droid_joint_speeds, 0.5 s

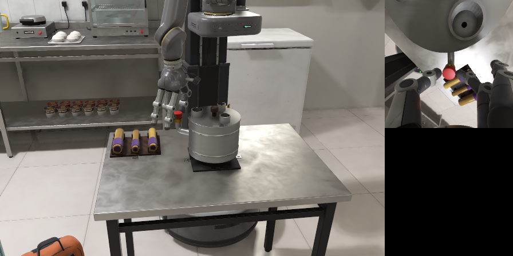R joints 36 46 -5 115 4 30 -7, 400 -281 162, -7 9 -99, 62 -78 -12, 33, tips 0 -29 175, 30 102 173, 0 27 177, -30 102 173. Torso joints 891. Camera 1548 -587 663, -86 27 -43, 30 95 0

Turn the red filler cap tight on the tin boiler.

[-0.01, 0.02, 0.02, -0.01, -0.08, -0.01, -0.12, 0.88, 0.000, 0.015, -0.003, 0.000, 0.038, -0.027, 0.000, -0.027, -0.007, 0.000, 0.038, -0.027, 0.000]
